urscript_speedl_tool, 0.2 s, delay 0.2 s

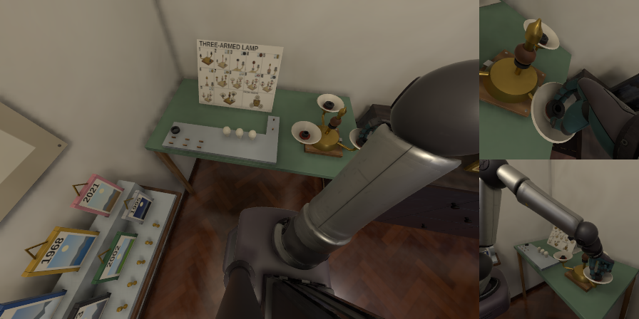R 508 525 391, 0 100 0, 28 1 96, 35, tips 12 22 124, 24 71 125, 7 73 125, -10 40 60, -21 40 54. Base. Camera 1427, 0 87 50, 100 0 0

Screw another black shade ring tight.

speedl(in_tool([0.005, 0.001, -0.001, -0.02, 0.04, 0.42]), a=5)
rq_move(201)
set_thumb([0.000, 0.000, 0.000])
set_index([0.000, 0.000, 0.000])
set_middle([0.000, 0.000, 0.000])
set_ring([0.000, 0.000, 0.000])
set_little([0.000, 0.000, 0.000])
set_base([0.000, 0.000, 0.00])
